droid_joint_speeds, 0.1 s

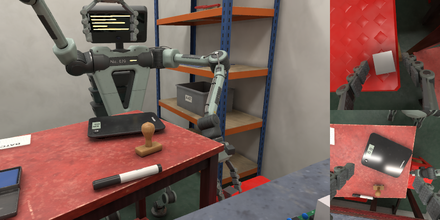R joints 147 26 -126 76 -41 99 -142, 533 -159 978, 0 0 -100, 0 100 0, 116. L joints 91 24 -124 77 68 -47 78, 716 153 483, 45 6 -89, 15 -99 1, 72. Torso joints 129. Camera 1227 -346 978, -85 43 -28, 46 89 -2

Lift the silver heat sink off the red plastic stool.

[0.00, 0.00, 0.00, 0.00, 0.00, 0.00, 0.00, 0.00, 0.00, 0.00, 0.00, 0.00, 0.00, 0.00, 0.00, 0.73, 0.000]
